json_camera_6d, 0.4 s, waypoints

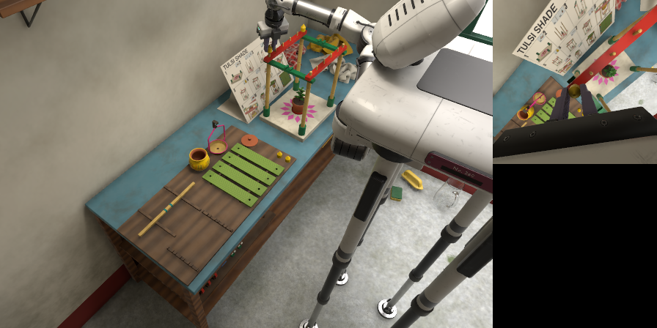R 93 -467 1443, -6 49 87, 93 -28 22, 21. Base. Camera 1189, -1 -65 -76
{"arm": {"position": [0.093, -0.467, 1.443], "rotation": [-0.350, -0.826, 0.441, 0.935, -0.278, 0.221], "gripper": 0.021}, "base": [0.000, 0.000, 0.000]}

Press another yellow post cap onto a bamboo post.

{"arm": {"position": [0.093, -0.463, 1.447], "rotation": [-0.341, -0.831, 0.441, 0.938, -0.267, 0.222], "gripper": 0.000}, "base": [0.000, 0.000, 0.000]}
